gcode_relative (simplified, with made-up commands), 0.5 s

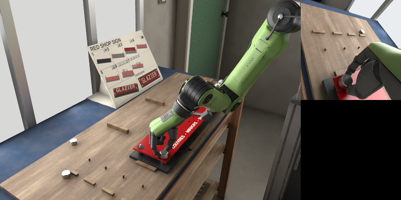R 488 -307 66, 0 0 -100, 82 -57 0, 3, tips 8 34 124, 22 60 125, 7 44 72, -10 42 64. Base. Camera 982 127 579, -63 -63 -45, -71 71 1

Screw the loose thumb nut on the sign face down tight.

G91 G1 X0.0 Y0.0 Z0.0 A0.0 B0.0 C0.0 S2.5
M100 (thumb) 0.0 -13.9 1.7
M100 (index) -5.3 14.0 4.0
